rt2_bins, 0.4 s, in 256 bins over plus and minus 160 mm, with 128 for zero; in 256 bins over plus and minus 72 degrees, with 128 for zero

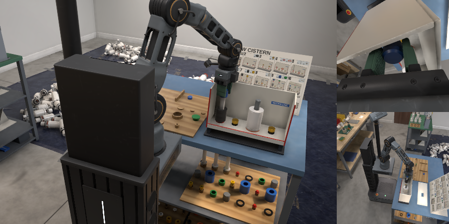R 389 -209 197, 0 -1 -100, 96 -29 0, 33. Base. Camera -730 -365 701, 83 29 -48, 35 -94 3

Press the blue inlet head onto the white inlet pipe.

0 128 128 121 128 128 128 195 128 128 128
